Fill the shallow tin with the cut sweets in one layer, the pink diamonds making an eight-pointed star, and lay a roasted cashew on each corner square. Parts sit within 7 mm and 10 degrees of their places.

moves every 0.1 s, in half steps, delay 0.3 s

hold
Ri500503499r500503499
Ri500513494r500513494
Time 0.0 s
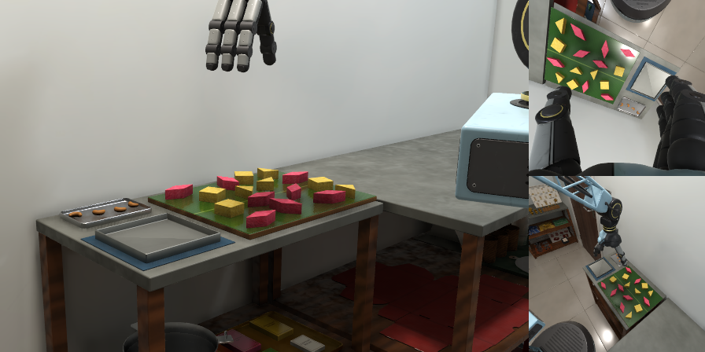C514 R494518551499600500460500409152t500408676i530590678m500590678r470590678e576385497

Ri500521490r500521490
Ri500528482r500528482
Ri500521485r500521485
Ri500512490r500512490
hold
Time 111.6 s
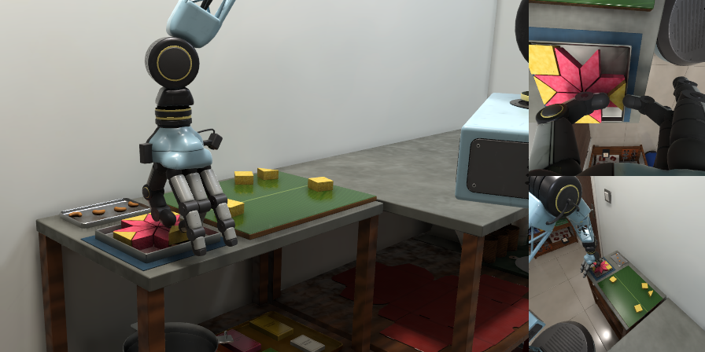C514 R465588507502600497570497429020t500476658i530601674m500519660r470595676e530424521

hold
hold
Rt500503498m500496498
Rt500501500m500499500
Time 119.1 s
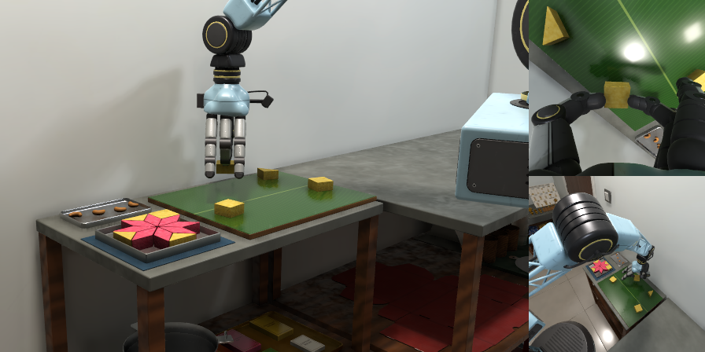C514 R480579594499600497501497400034t500470658i530604672m500527660r470605672e557436551

R449498410500528500500
R446498411500528500500r500498501
R446500411500526500500i500496501r500496502
R448500409499526499500
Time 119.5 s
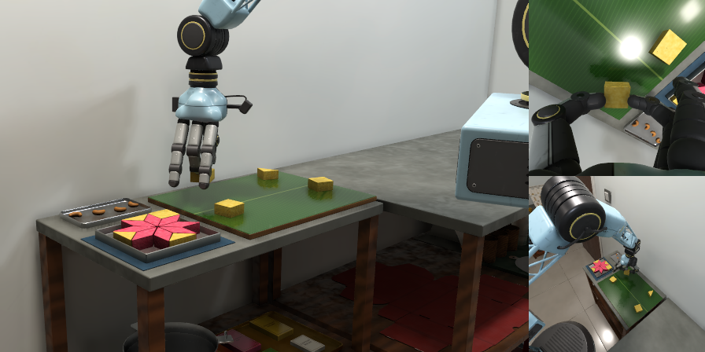C514 R468579575499600497480497402034t500470658i530599675m500527660r470602673e547430541

R448498412499526499500
R446498410500526500500t500505498r500497501
R448500409500526500500
R448500409500526500500
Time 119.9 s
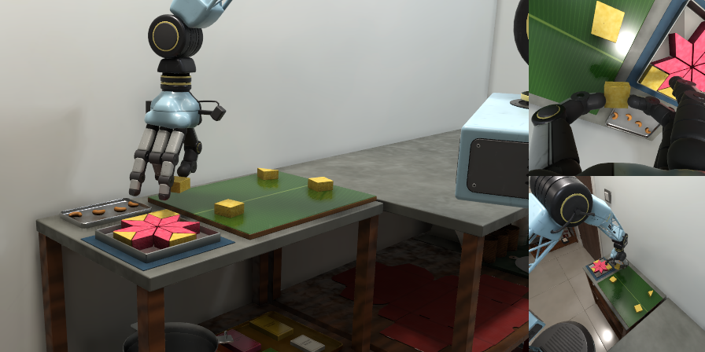C514 R457579555499600497460497408034t500470658i530594676m500527660r470599674e535427530

R448500412500526500500r500497501
R449506413500526500500
R451512417500524500500
R462520435500518500500
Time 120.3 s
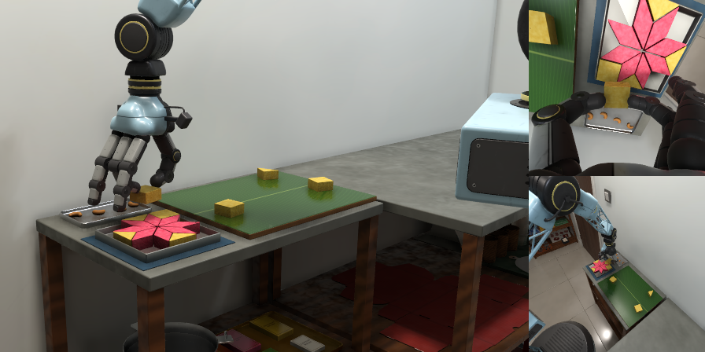C514 R445579535498600497442497418034t500470658i530594676m500527660r470597675e525425518

R474522457499512501500
R489514482
hold
hold
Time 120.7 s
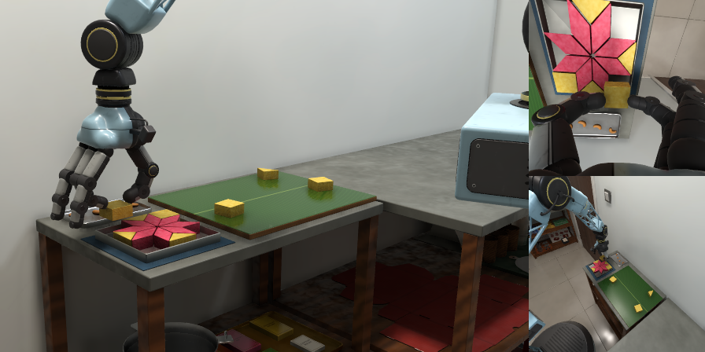C514 R436583519498600497430497429034t500470658i530594676m500527660r470595676e515427506

R500498500500500500500
hold
R500500500
R501506501
R504512501
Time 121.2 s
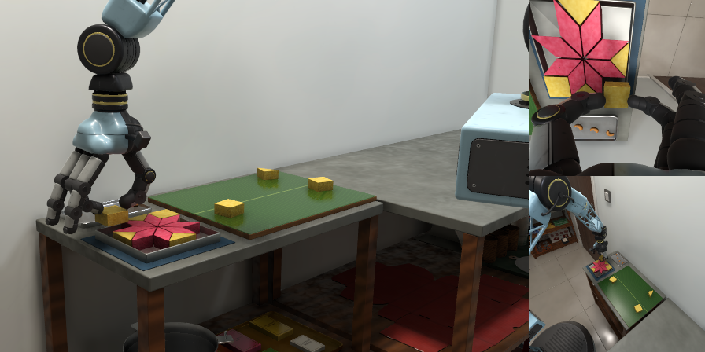C514 R435584518498600497429496430034t500470658i530594676m500527660r470595676e513428505

R506514500
R506512500
R506510500
R506510500
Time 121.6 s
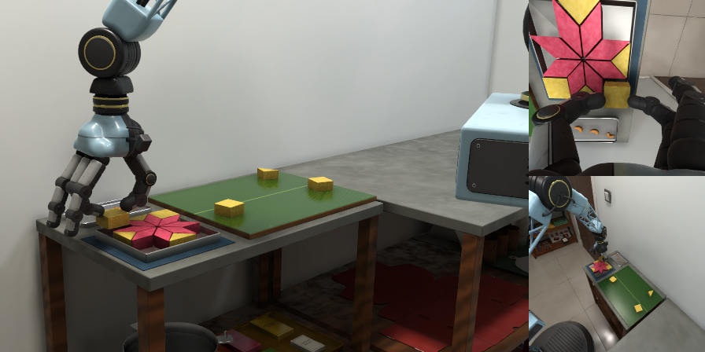C514 R435586518498600497429496430034t500470658i530594676m500527660r470595676e513429505

R504512501
R503514500
R499510499
R496506499501500501500
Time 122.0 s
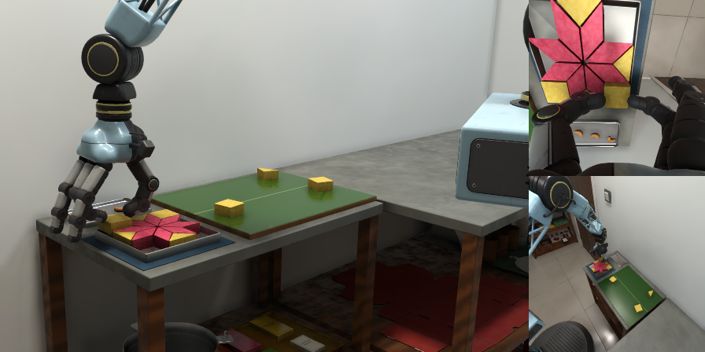C514 R437588518497600497429496430034t500470658i530594676m500527660r470595676e512430506

hold
hold
hold
Rt500503499m500495498
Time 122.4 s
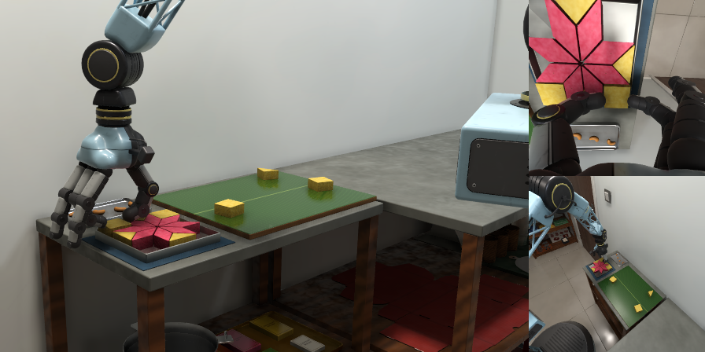C514 R436590518497600498429496430034t500470658i530594676m500527660r470595676e511431506

Rt500500499m500499500
Rt500499500m500501500
hold
Rt500498500m500502500
Rt500496500i500513494m500504500r500514493
Rt500497500i500520489r500517491
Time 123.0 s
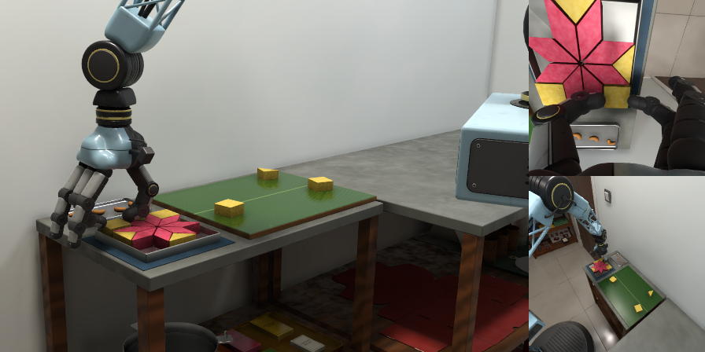C514 R436590518497600498429496430034t500470658i530594676m500527661r470595676e511431506

Ri500517490r500517490
Ri500516489r500516489
Ri500512492r500514489
R500492500r500511491
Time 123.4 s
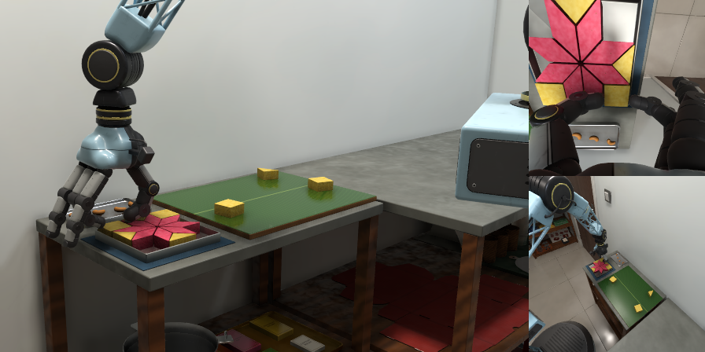C514 R436590518497600498429496430040t500467658i530604672m500530661r470604672e511431506

R500478500i500506495
R509464505i500503497r500503497
R520458513
R539466525499496499500
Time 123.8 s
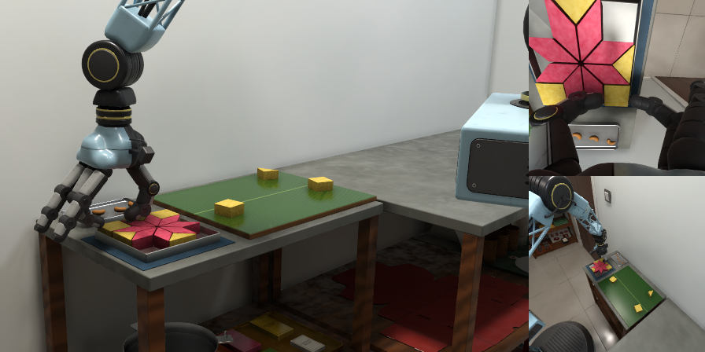C514 R436590518497600498429496430042t500466658i530621660m500531661r470621660e512431505

R561482540499494499500r500501500
R575496549500494500500
R579500553500494500500
R580500551499494499500
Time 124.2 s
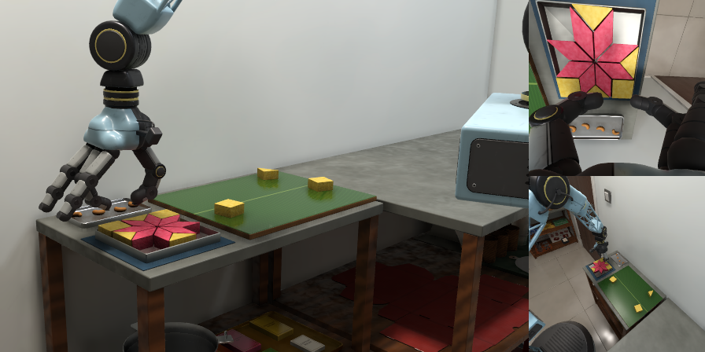C514 R440582521497600498430496429042t500466658i530624657m500531661r470624657e517425507

R582500553499496499500
R580500554500494500500
R579500553501494499500
R579500550500494497500
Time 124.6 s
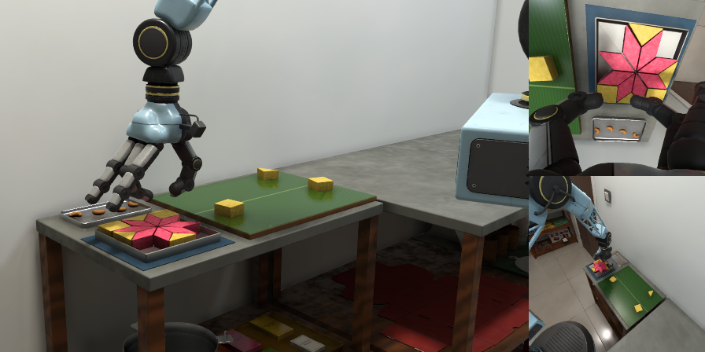C514 R457581532497600497433496426042t500466658i530624657m500531661r470625657e528420514

R577502549499494499500
R566508544500496500500
R550516532500498500500
R528516517
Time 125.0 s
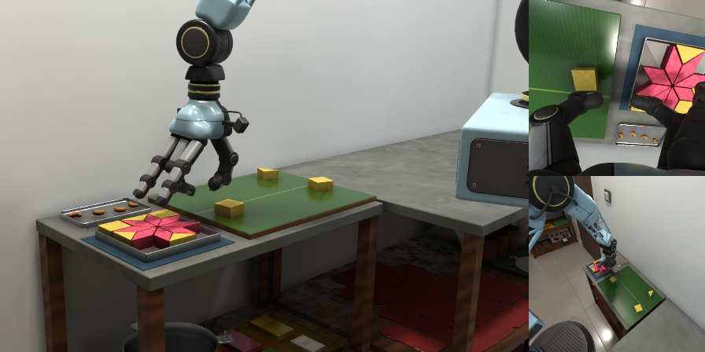C514 R475581543498600497437496423042t500466658i530624657m500531661r470625657e538416521

R510510507
R501502501501500499500
R500500500
hold
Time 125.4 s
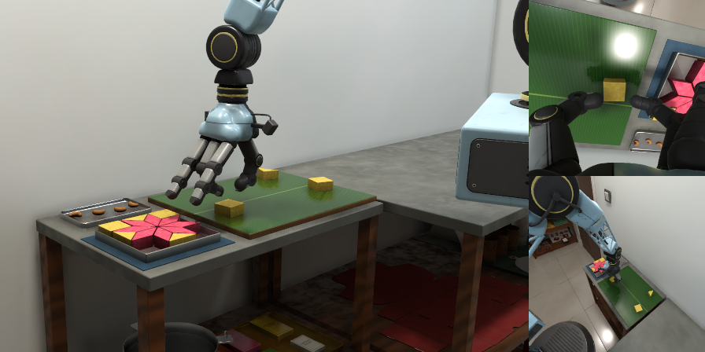C514 R486584551497600497439496421042t500466658i530624657m500531661r470625657e545417527

hold
R497512500
R493524502499498501500
R494528503
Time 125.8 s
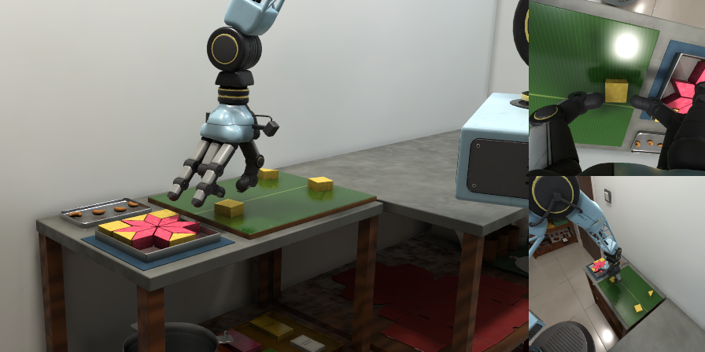C514 R486584551498600497439497421042t500466658i530624657m500531661r470625657e544417527

R499522501
R500512500
hold
hold
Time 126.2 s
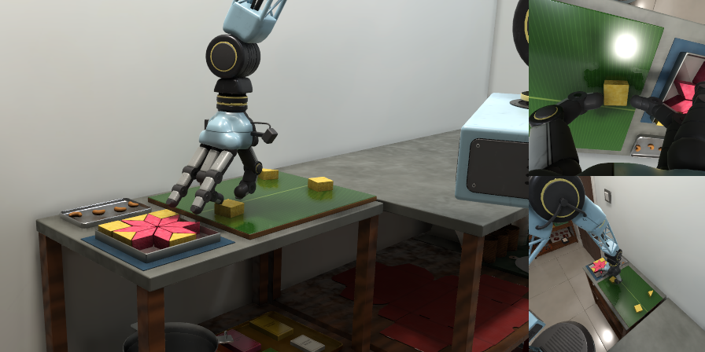C514 R485588551497600497439496421042t500466658i530624657m500531661r470625657e543420529

hold
Rt500503500m500498500
Rt500506500m500494500
hold
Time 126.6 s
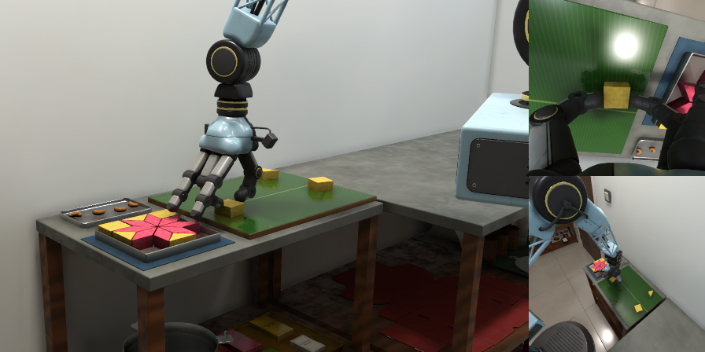C514 R485590552497600497439496421042t500466658i530624657m500531661r470625657e542421530

Rt500505500m500494500
Rt500499500m500498499
Rt500501498i500497503m500495497r500498502
Ri500494505r500495504
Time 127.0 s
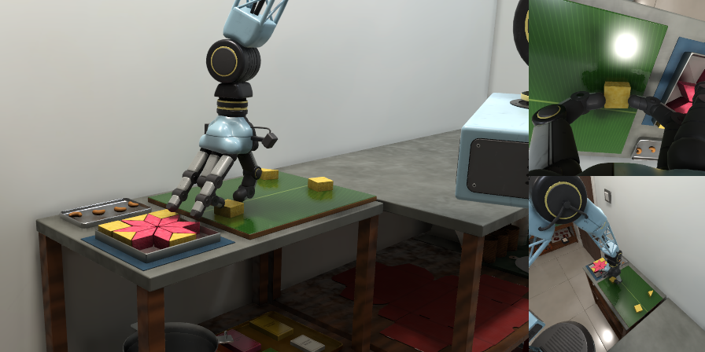C514 R485590552497600497439496421035t500470658i530624657m500528661r470625657e542421530

R500494500t500503498i500493506m500494498r500493506
R500482500t500504499i500492506m500494498r500493506
R501468499t500505499i500492506m500493498r500492506
R500460497t500506498i500492506m500492497r500492506
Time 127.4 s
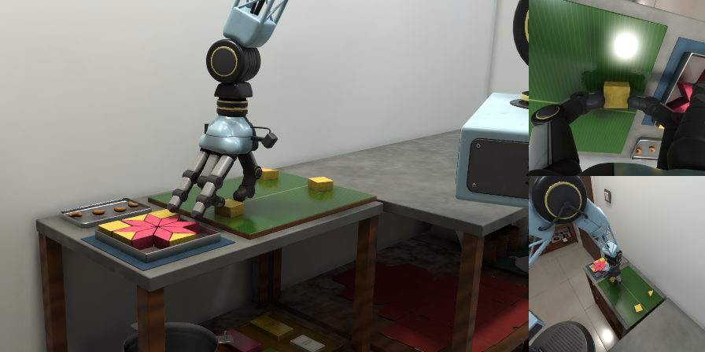C514 R485590551497600497439496421034t500469658i530621660m500527660r470621660e542421530

R492460488500502500500i500492505r500493505
R484466470i500492505r500492505
R469480445500504500500i500492505r500493505
R457492426501506499500i500492505r500493504
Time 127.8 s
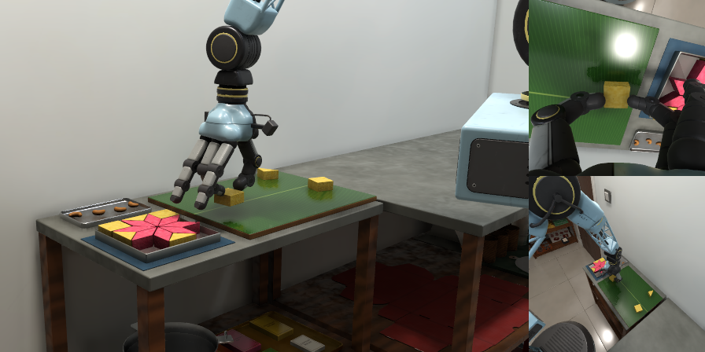C514 R485583551497600497439496421034t500470658i530612667m500527660r470613667e545417527

R451500417501506499500i500492505r500495503
R451500415500506500500i500494503r500499500
R454498414499506499500r500498501
R452498413499506499500
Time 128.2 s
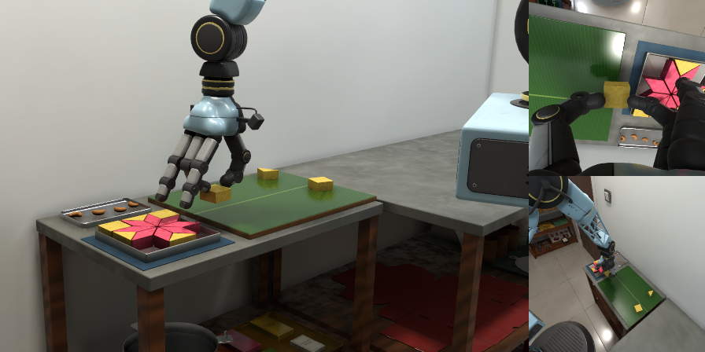C514 R477579538497600498436496423034t500470658i530602673m500527660r470604672e541413519

R451500415500506500500i500497501r500496502
R452502416500506500500
R454508417500506500500
R455514421499506501500r500497501e455512445
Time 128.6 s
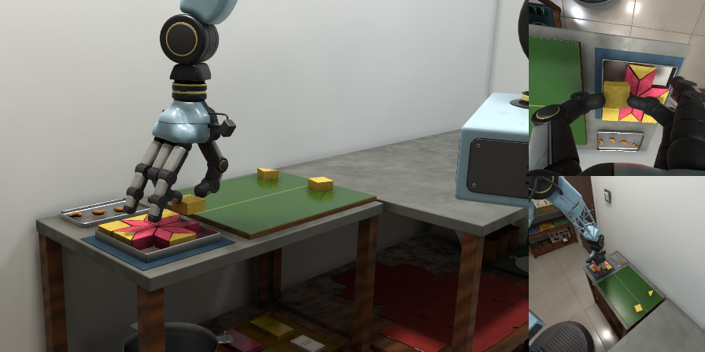C514 R467579519498600497433497426034t500470658i530598675m500527660r470602673e532412508

R463520439499504501500e461514457
R477520460e471516476
R491514481r500497501e484510491
R497504494e496504499
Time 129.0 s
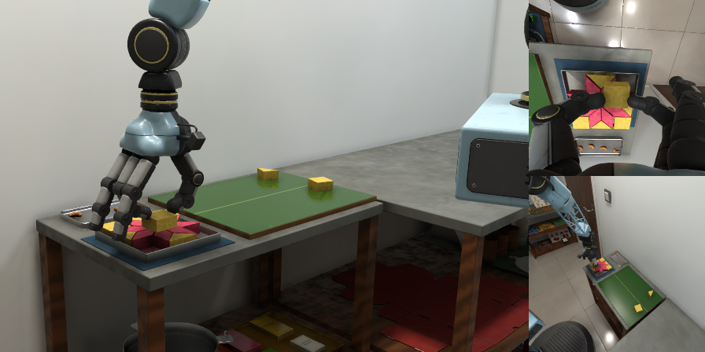C514 R457581502497600497429496429034t500470658i530595676m500527660r470598675e522414497

Re501500501
R501498501500502500500
hold
R500500500
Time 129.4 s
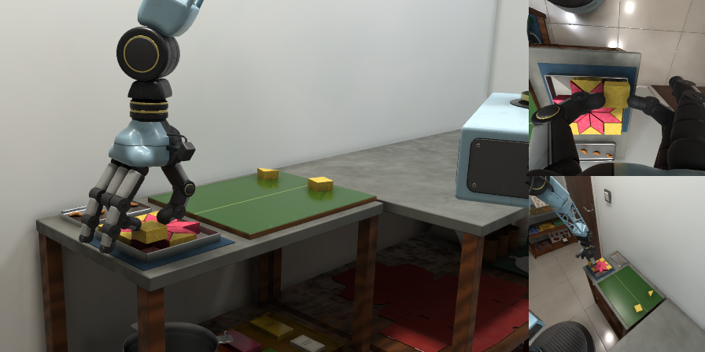C514 R455584498497600497429496430034t500470658i530595676m500527660r470595676e518416493

hold
R500506500
R500510500
R500512503
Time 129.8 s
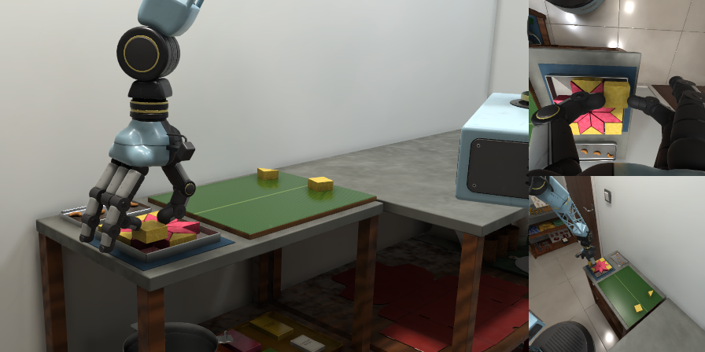C514 R455584498497600497428496430034t500470658i530595676m500527660r470595676e518416493

R500512506
R500510508
R500510506
R500512503
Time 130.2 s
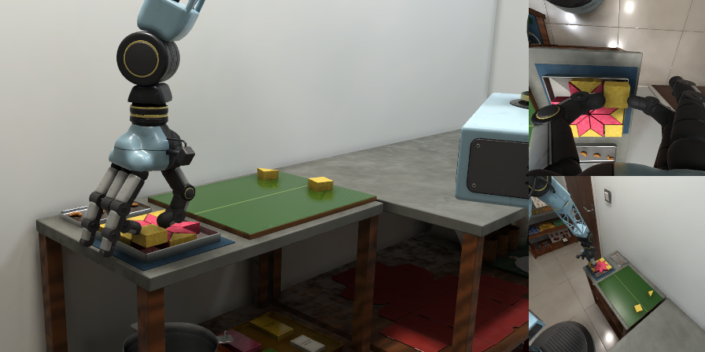C514 R455586498497600497428496430034t500470658i530595676m500527660r470595676e517417493

R500512500
R499510499
R500506497
hold
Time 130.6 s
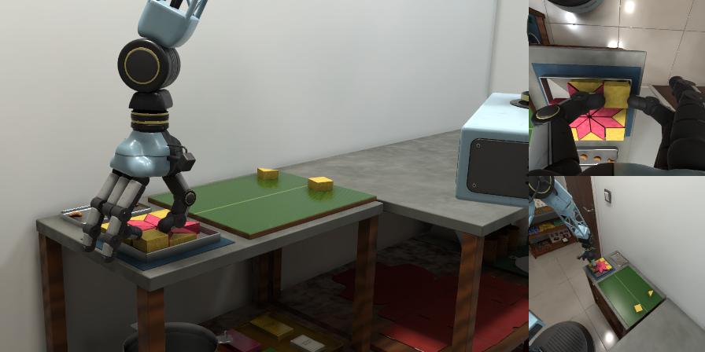C514 R455589499498600497428496430034t500470658i530595676m500527660r470595676e516419494

hold
R500500500
hold
Rt500505498m500494498
Rt500502499m500498499
Rt500499500m500501500
hold
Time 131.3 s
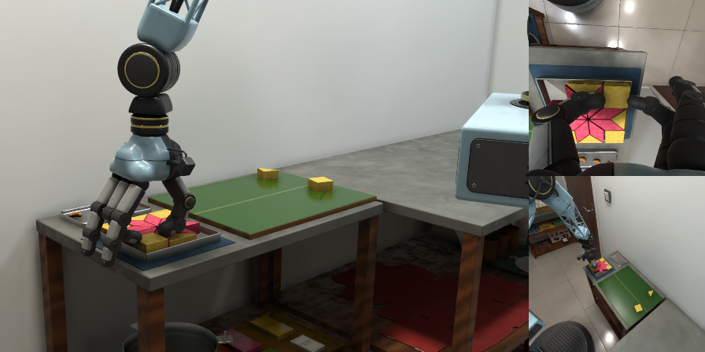C514 R455590499497600497428496430034t500470658i530595676m500527660r470595676e515420494

Rt500498500m500501500
Rt500497500i500510495m500504500r500510495
Ri500519489r500519489
Ri500523486r500520488
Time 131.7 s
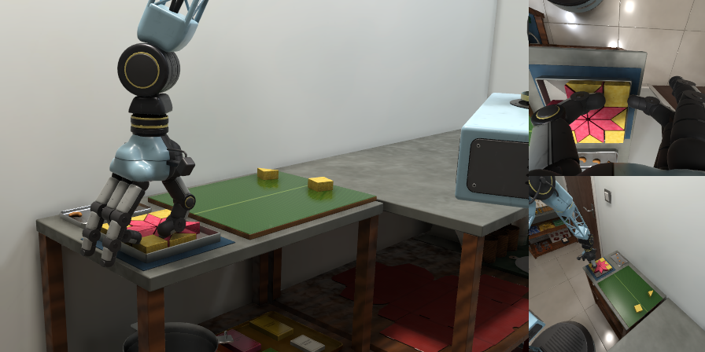C514 R455590499497600497428496430035t500469658i530595676m500527660r470595676e515420494

Ri500518488r500519488
Ri500512491r500513490
R500498500i500507494r500509493
R500486500r500505496
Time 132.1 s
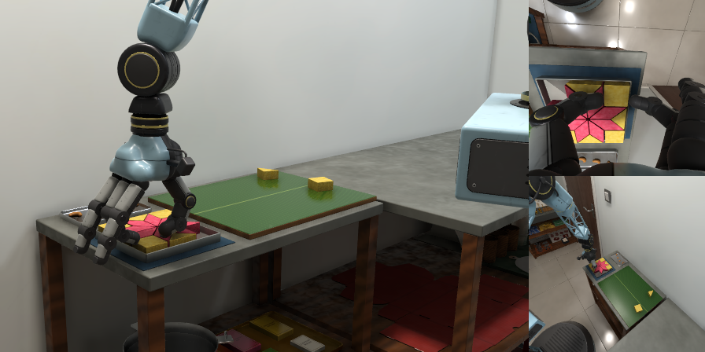C514 R455590499497600497428496430040t500467658i530611667m500531660r470610668e515420494

R503470503
R512458514500506500500i500502499r500501499
R526458531500516500500
R545474555500530500500
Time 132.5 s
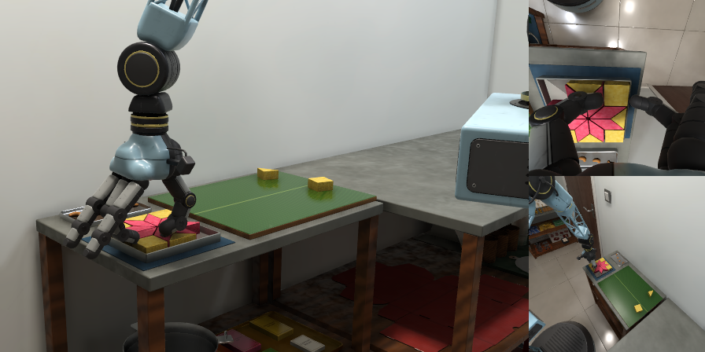C514 R455589499497600497428496430041t500467658i530623658m500531660r470624658e515419494

R560492574500540500500r500503497
R566500585500544500500i500501499
R568500589500544500500
R571500586500546500500
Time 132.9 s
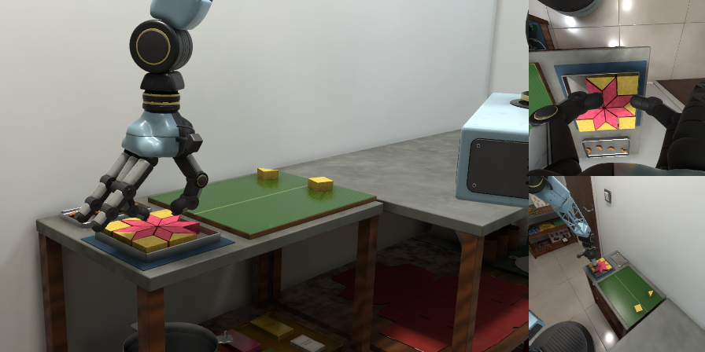C514 R460581506497600498420496440041t500466658i530624658m500531660r470622660e522413495

R569500587500546500500i500502498
R569500587500546500500
R571500589501546499500
R569498587501546499500
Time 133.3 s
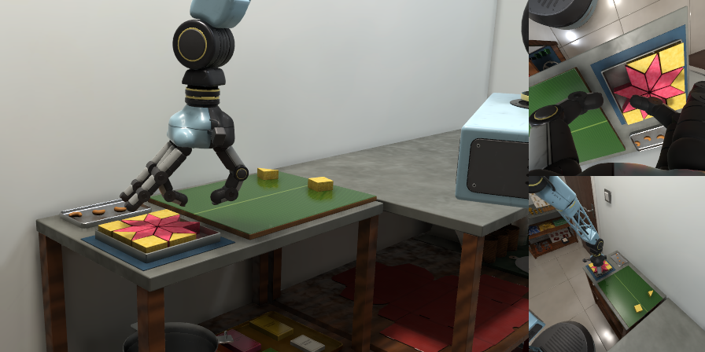C514 R475581524496600499405496470042t500466658i530623658m500531660r470623659e530410503

R569498587500546500500
R569500587500546500500
R569500587500546500500i500503497
R568500586500544500500
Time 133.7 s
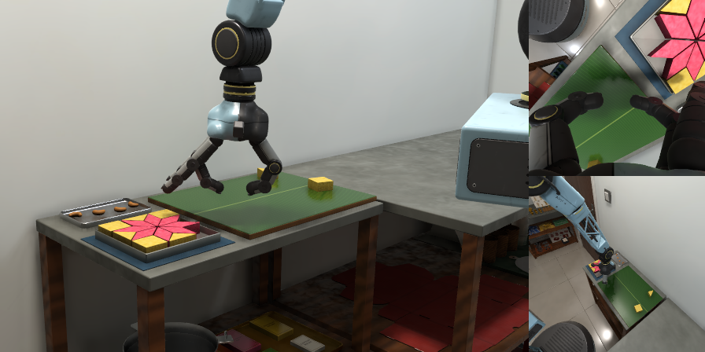C514 R490581544496600500400496505042t500466658i530623659m500531660r470623659e537409510

R569500587501546499500
R569500587501546499500
R566500587501546499500
R569500587500546500500
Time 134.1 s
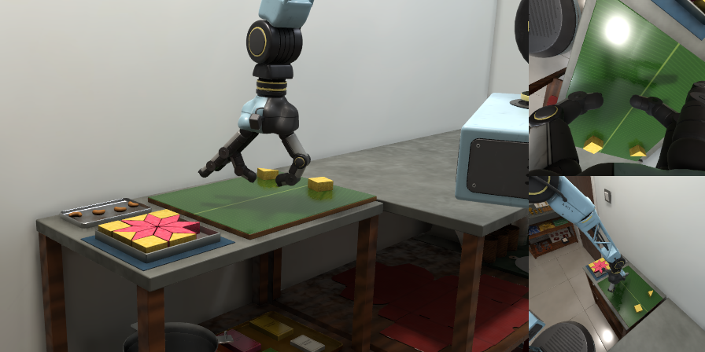C514 R505581563496600501408496539042t500466658i530623659m500531660r470623659e544410519

R569500587500546500500
R568500586500544500500
R562502581501540499500
R550512561501532499500
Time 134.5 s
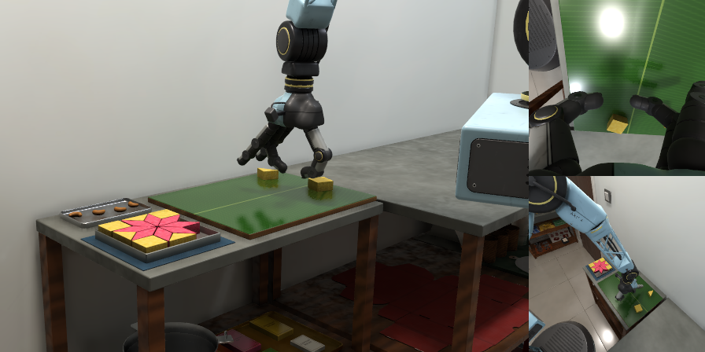C514 R520581583497600502427496568042t500466658i530622659m500531660r470623659e549413526

R532518540501522501500
R515514519
R505504507501502499500
hold
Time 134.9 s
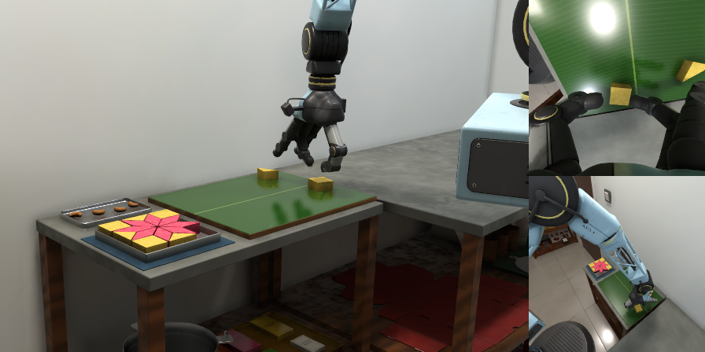C514 R534582599498600503451497587042t500466658i530622659m500531660r470623659e553418534

hold
R499512501
R496526504
R494530503
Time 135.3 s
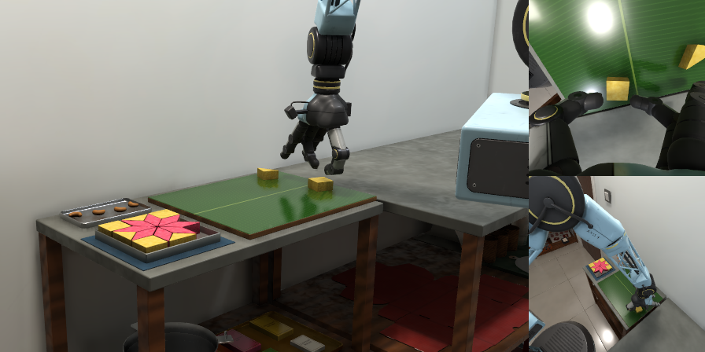C514 R535584602499600503455497589042t500466658i530622659m500531660r470623659e553419535

R499524501
R500512500501500501500
hold
hold
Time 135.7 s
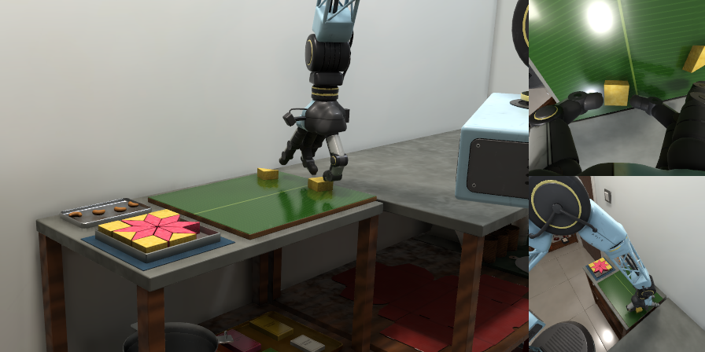C514 R535589603499600503455497589042t500466658i530622659m500531660r470623659e552423538

hold
Rt500504500i500502498m500496500r500502498
Rt500506500m500495500
Rm500495500
Rt500504500m500495500
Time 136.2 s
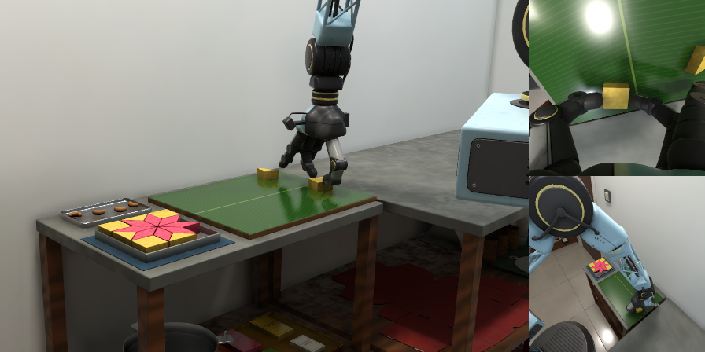C514 R535590603498600503455496589041t500466658i530622659m500531660r470623659e552423539

Rt500500499m500497498
Rt500501498i500500499m500494497r500500499
R501498499i500498502r500497502
R501490499t500503499i500496503m500494498r500496503
R500476500t500504499i500496503m500494498r500497503
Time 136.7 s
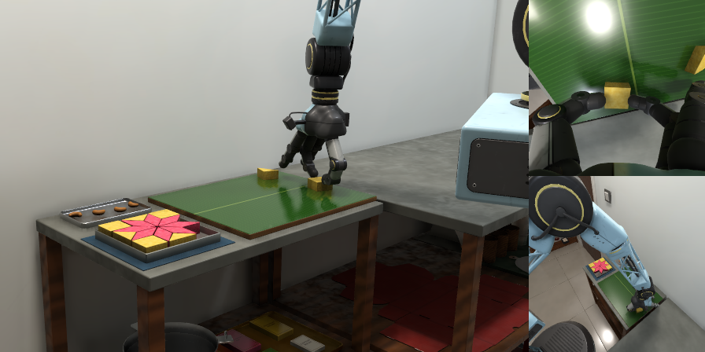C514 R535590603498600504455496589034t500470659i530621660m500528661r470622660e552423538

R500462500t500505499i500495503m500493498r500498502
R494456492500502500500t500506498i500497502m500492497r500498502
R483460477500508500500i500498501r500496503
R470472456500518500500
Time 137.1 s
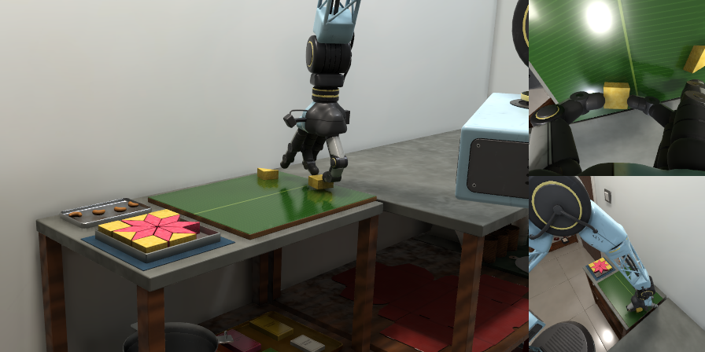C514 R535588603498600504455496589034t500469658i530614666m500526660r470613666e552422537

R453486433499528499500i500501499r500497502
R441496419499536499500
R436500412500538500500
R438500411500538500500r500498501
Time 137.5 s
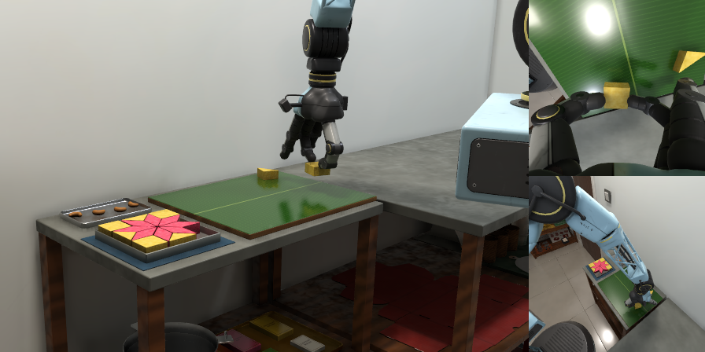C514 R531580598498600504461496592034t500470658i530605672m500527660r470611668e551415530

R438500411500538500500
R435500411499538499500i500505497r500497501
R436500410499536499500r500496502
R438500411500536500500r500495502
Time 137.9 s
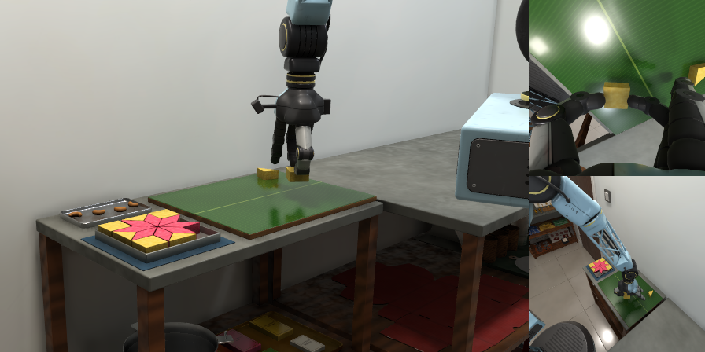C514 R518579579499600504488496599034t500470658i530603673m500527660r470608670e539412516

R438500411500538500500r500494503
R435500411499538499500
R436500412500538500500r500494503
R436500412500536500500e456508409
